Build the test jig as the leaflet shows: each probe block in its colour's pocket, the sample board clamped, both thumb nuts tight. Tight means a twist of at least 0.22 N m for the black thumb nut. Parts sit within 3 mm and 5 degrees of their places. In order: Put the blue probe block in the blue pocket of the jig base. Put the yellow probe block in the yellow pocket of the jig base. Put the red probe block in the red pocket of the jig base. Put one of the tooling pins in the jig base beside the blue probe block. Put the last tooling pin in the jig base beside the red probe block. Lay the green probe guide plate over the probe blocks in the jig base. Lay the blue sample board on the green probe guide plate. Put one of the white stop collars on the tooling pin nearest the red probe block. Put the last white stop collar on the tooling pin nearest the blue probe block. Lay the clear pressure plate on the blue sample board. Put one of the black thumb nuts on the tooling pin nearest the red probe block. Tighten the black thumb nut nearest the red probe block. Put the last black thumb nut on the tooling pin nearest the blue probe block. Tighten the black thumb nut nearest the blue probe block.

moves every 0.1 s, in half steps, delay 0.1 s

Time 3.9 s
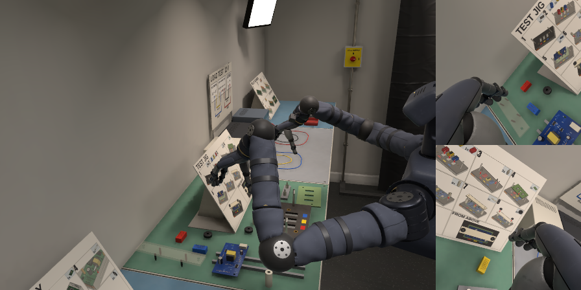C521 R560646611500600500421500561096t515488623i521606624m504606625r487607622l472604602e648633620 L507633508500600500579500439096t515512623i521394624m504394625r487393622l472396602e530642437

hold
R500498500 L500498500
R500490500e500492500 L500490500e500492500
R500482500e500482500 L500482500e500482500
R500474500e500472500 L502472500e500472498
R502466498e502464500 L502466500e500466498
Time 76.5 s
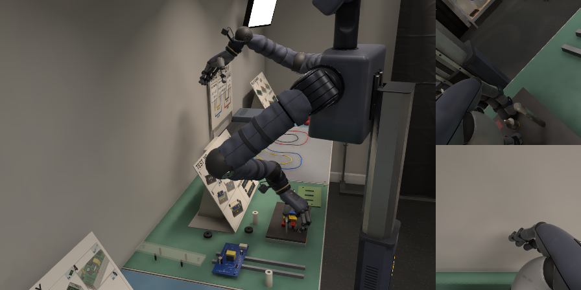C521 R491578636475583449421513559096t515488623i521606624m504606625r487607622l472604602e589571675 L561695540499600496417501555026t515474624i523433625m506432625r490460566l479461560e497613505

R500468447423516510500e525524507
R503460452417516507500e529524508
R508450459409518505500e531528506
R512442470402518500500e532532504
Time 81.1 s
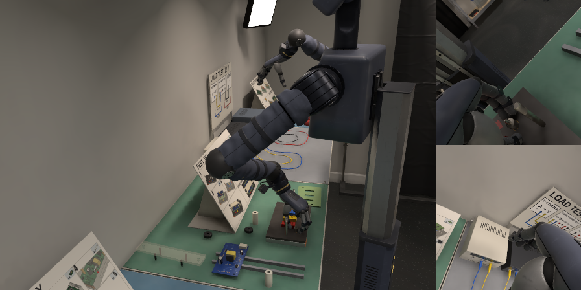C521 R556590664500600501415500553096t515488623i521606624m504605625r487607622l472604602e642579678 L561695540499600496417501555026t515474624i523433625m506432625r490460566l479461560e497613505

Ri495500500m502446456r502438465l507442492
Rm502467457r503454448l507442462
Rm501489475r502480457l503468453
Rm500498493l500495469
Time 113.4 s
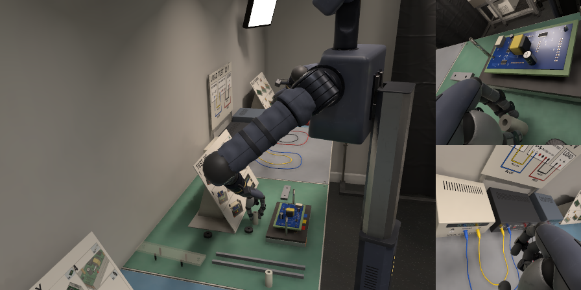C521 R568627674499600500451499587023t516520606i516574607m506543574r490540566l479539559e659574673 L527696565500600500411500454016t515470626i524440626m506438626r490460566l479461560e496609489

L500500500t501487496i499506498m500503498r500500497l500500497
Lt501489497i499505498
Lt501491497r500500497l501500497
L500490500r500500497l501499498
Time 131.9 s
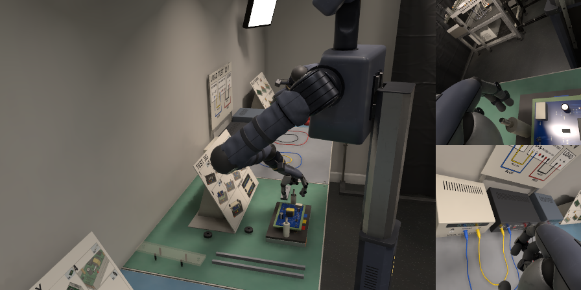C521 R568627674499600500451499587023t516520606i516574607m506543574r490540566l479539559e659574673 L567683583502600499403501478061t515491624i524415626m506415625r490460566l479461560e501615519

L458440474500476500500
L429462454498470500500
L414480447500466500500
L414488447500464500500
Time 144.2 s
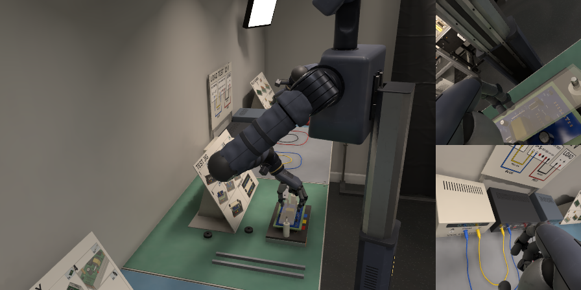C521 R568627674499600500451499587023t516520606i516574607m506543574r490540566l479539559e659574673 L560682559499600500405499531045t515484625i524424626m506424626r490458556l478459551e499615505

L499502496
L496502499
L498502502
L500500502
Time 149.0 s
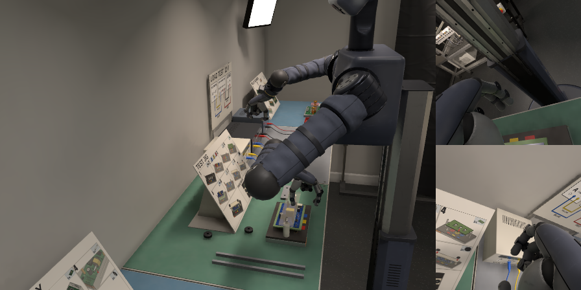C521 R536627647500600500423500564023t516520606i516574607m506543574r490540566l479539559e621575678 L568667537500600500400500496062t515492625i524415626m506415626r490459566l478461560e526610464

R502500502 L500500502 B496500517
R501502506 B495500498
B487500478
B477501460
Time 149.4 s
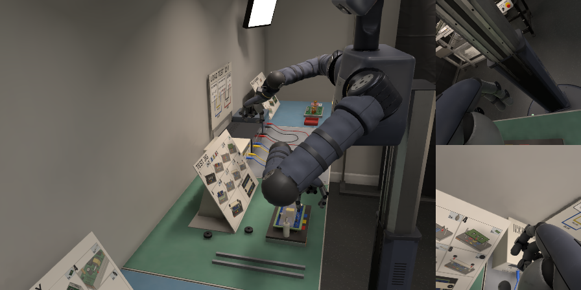C521 R533627642500600500420500560023t516520606i516574607m506543574r490540566l479539559e621574678 L571667533500600500400500491062t515492625i524415626m506415626r490459566l478461560e534610460

R512496500 L510496502 B471501449
R516494499 B471501450
L506498499 B478501461
B488500479
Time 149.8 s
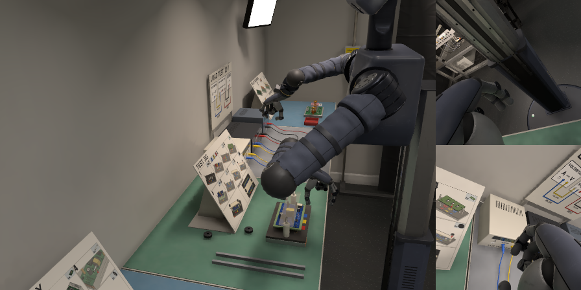C521 R559627650500600500428500570023t516520606i516574607m506543574r490540566l479539559e645573675 L583667538499600500400499503062t515492625i524415626m506415626r490459566l478461560e534610469

R482504499
R480504500 L484504499
R490502500
hold
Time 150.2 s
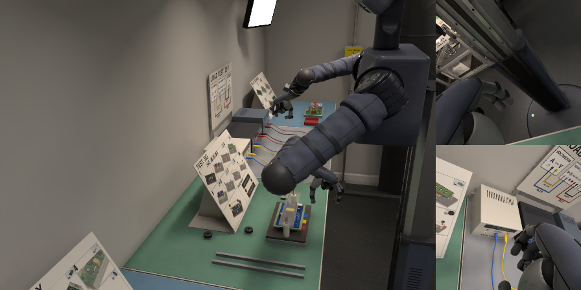C521 R564627652500600500431500572023t516520606i516574607m506543574r490540566l479539559e653573674 L585667539500600500400500507062t515491625i524415626m506415626r490459566l478461560e535610472

hold
hold
hold
hold
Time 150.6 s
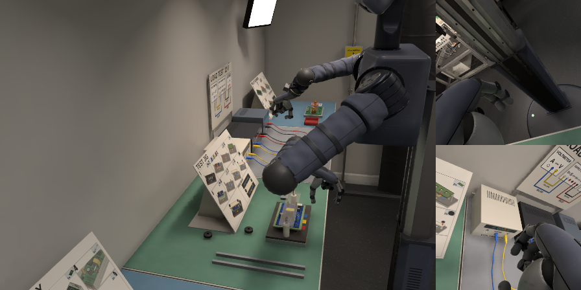C521 R565627652499600500431500572023t516520606i516574607m506543574r490540566l479539559e653574674 L586667539499600500400499507062t515491625i524415626m506415626r490459566l478461560e535610471

hold
L498480500500496500500t500498500i500502500m500503500
L491462496500490500500t500496500i500505500m500505500
L462472485500482500500t500496500m500505500
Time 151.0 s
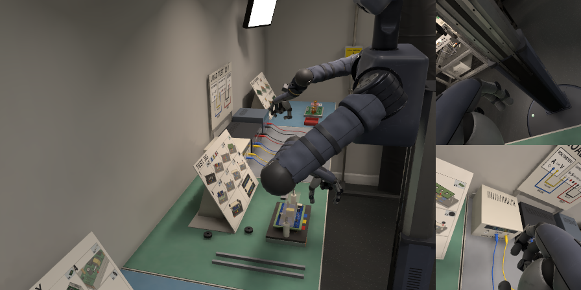C521 R564627652500600500431500572023t516520606i516574607m506543574r490540566l479539559e653574674 L584664539500600500400500505060t515491625i524416626m506416626r490459566l478461560e534608470

L430494474500474500500t500496500i500505500m500505500
L404508467500464500500t500496500i500504500m500504500
L391512465500454500500t500496500
L389516462500446500500t500493499i500504499m500504499l500500499
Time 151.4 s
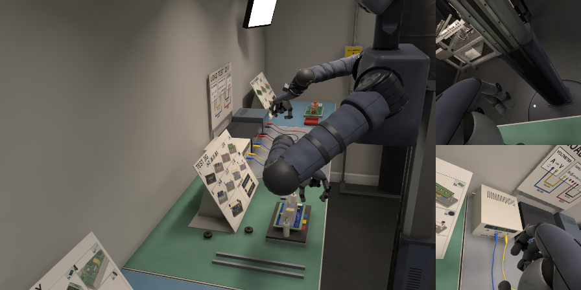C521 R565627652500600500431500572023t516520606i516574607m506543574r490540566l479539559e653574674 L571663534500600500401500487050t515486625i524421626m506422626r490459566l478461560e535603459

L391518465500440500500t500499500i500501500m500500499l501500500
L390518469500438500500m500499500
L387518472500434502500e521478455
L386520478500432502500e516486468
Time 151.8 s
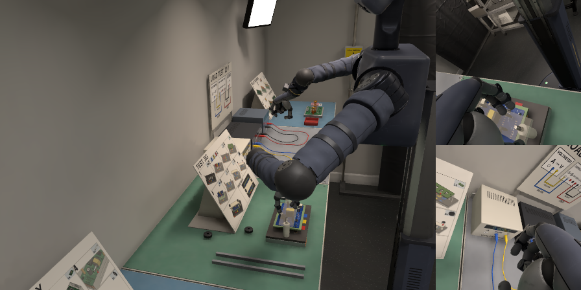C521 R565627652500600500431500572023t516520606i516574607m506543574r490540566l479539559e653574674 L547666527501600499416500446045t515483624i524423625m506423625r490459566l479461559e540598444

L387520486502432502500e512492480
L389522495502432500500e505500493
L389520503500432500500
L389522513500434502500
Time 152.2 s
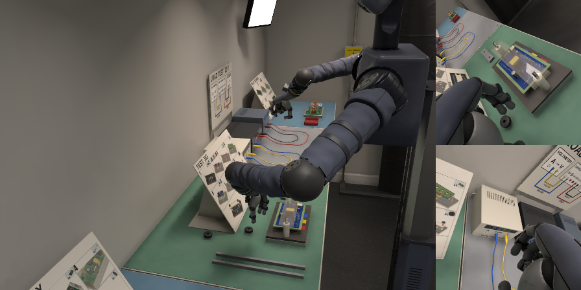C521 R565627652500600500431500572023t516520606i516574607m506543574r490540566l479539559e653574674 L523671524501600500453500412046t515484625i524423626m506422625r490459566l479461560e543596439

L388522523500434502500
L390524534500436502500
L392526541500440502500e473516554
L398530544502444502500e469516565
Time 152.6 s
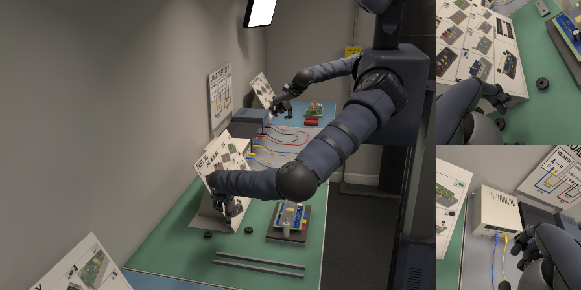C521 R565627652500600500431500572023t516520606i516574607m506543574r490540566l479539559e653574674 L496676529501600500506500400046t515484625i524423626m506422625r490459566l479461560e538600449

L410536546502450502500
L446546549500462502500
L484552550500472502500
L505542548499480504500
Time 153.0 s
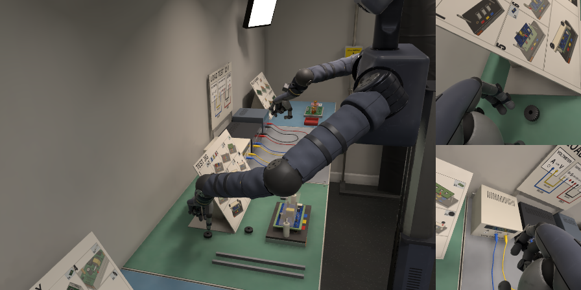C521 R564627652500600500431500572023t516520606i516574607m506543574r490540566l479539559e653574674 L480685538501600500538500408046t515484625i524423626m506422625r490459566l479461560e535605462

L512526541499486504500
L509512526
hold
L502502502500500500500
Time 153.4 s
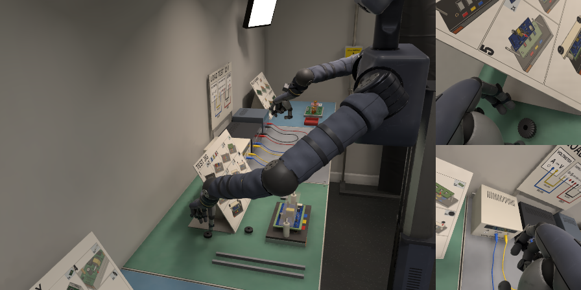C521 R565627652500600500431500572023t516520606i516574607m506543574r490540566l479539559e653574674 L481690545500600500546500411046t515484625i524423626m506422625r490459566l479461560e535607466

hold
L502502500
L502514500
L500530502
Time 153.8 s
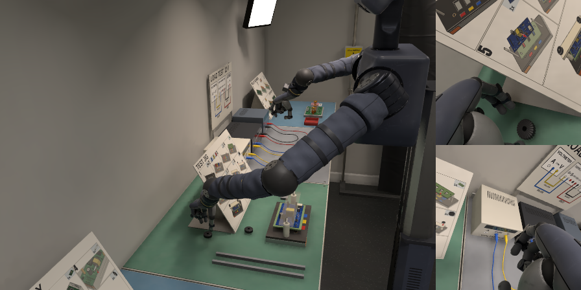C521 R565627652500600500431500572023t516520606i516574607m506543574r490540566l479539559e653574674 L481690545500600500546500411046t515484625i524423626m506422625r490459566l479461560e535608466

L500540502
L500542502
L500536500
L500526500
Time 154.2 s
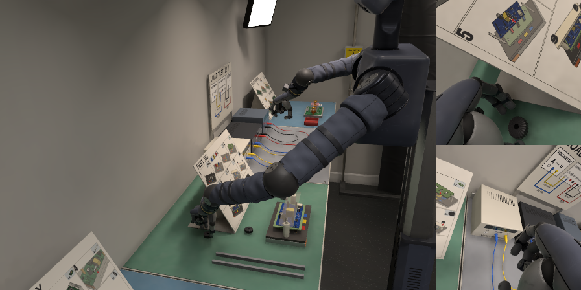C521 R565627652500600500431500572023t516520606i516574607m506543574r490540566l479539559e653574674 L481698545500600500546500411046t515484625i524423626m506422625r490459566l479461560e536611471

L500512500
hold
hold
Lt500495500i500505500m500504500
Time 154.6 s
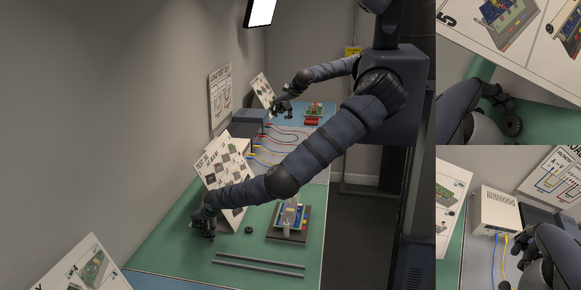C521 R565627652500600500431500572023t516520606i516574607m506543574r490540566l479539559e653574674 L482701546500600500546500411046t515484625i524423626m506422625r490459566l479461560e537613473

Lm500505500
Lt500495500i500506500m500505500
Lt500495500i500506500m500505500
Lt500496500i500506500m500505500
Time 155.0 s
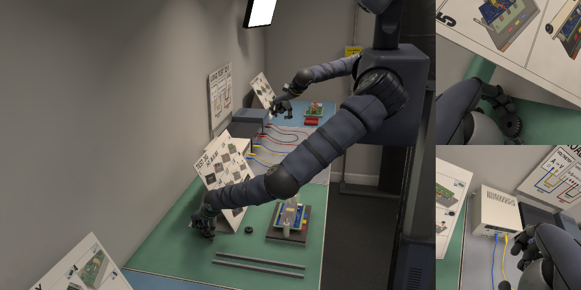C521 R565627652500600500431500572023t516520606i516574607m506543574r490540566l479539559e653574674 L482701546500600500546500411036t515479625i524429626m506428625r490459566l479461560e537613473

Lt500495500i500506500m500505500
Lt500495500i500506500m500505500
Lt500500499i500501500m500505500
Lt500497499i499503499m500501499
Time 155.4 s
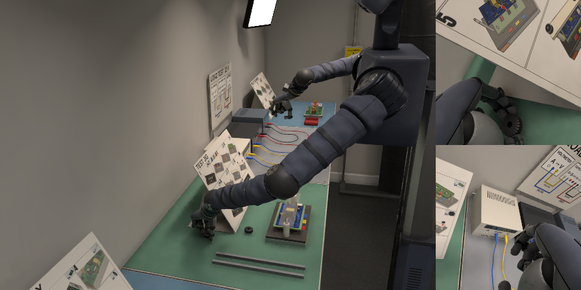C521 R565627652500600500431500572023t516520606i516574607m506543574r490540566l479539559e653574674 L482701546500600500546500411027t515475625i524434626m506433626r490459566l479461560e537613473

Lt500491498i499505499m500502499l500500499
Lt501485497i499507498m500504498r500500497l500500497
Lt502483496i499508498m500506498
Li499509497r500500497l501500497
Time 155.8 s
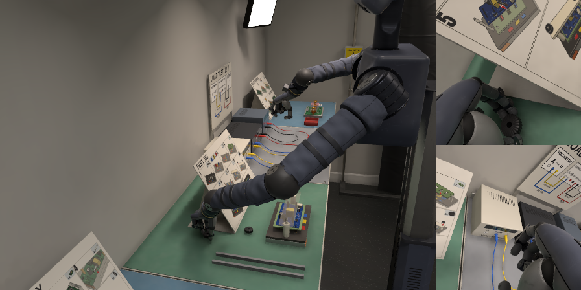C521 R565627652500600500431500572023t516520606i516574607m506543574r490540566l479539559e653574674 L482701545500600500546500411025t515474624i524435626m506434625r490460564l479461558e537613473

L500498498m500507497r500500497l501500498
L499486496l500500498
L496470489500498500500r500500497l500500498
L490458476500492500500e489470461
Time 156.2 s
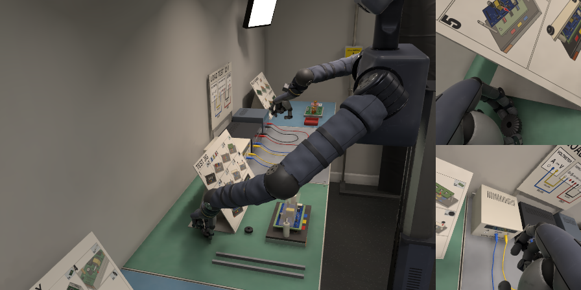C521 R565627652500600500431500572023t516520606i516574607m506543574r490540566l479539559e653574674 L481699545500600500546500411024t515474624i524436625m507434625r490460561l479461555e537613472

L491448462500484500500m499506498r500499497l500499498e494468446
L505434462500476498500e511480431
L526424472500468498500e524490427
L556434482500460500500r499499498l500499498
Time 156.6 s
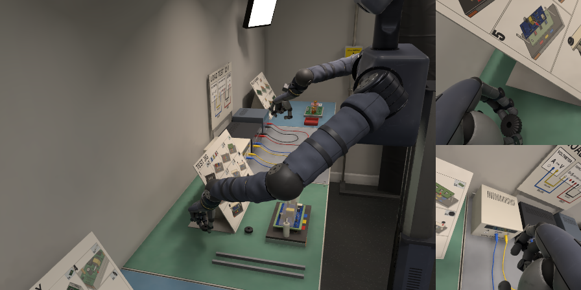C521 R564627652500600500431500572023t516520606i516574607m506543574r490540566l479539559e653574674 L481687538500600500558500419024t515474624i524436625m506434625r490459558l479460553e537607461

L583450490500454500500
L603462495500450500500
L611468497500446500500
L616474498500442498500
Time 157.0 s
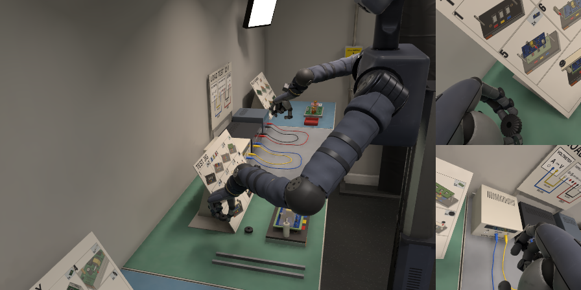C521 R565627652500600500431500572023t516520606i516574607m506543574r490540566l479539559e653574674 L500676536499600500582501443024t515474624i524436625m506434625r490458556l478459551e546611448

L618478498498440498500
L618482500498442500500e546554525
L618484500498444500500e546556535
L620484501498448498500e551558544
